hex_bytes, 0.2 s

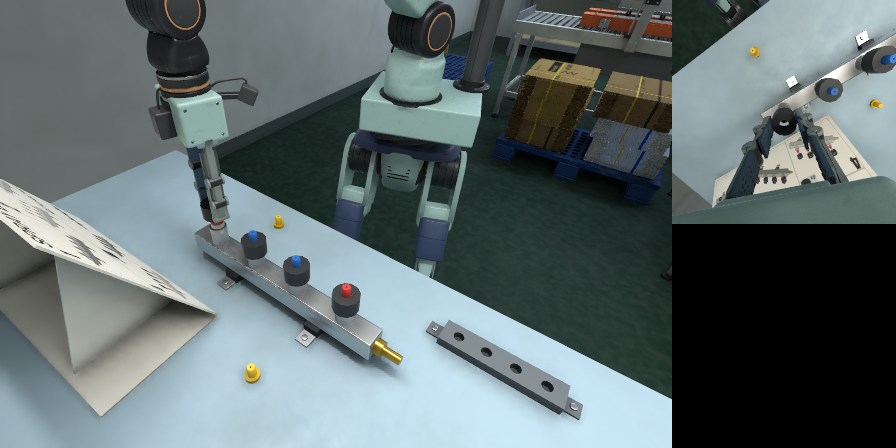R -192 360 493, 1 100 -1, 61 -1 -80, 39. Base. Camera 496, 2 63 77, 100 -3 0

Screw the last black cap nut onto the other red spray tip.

7FF7FF879800800800CA3800800800
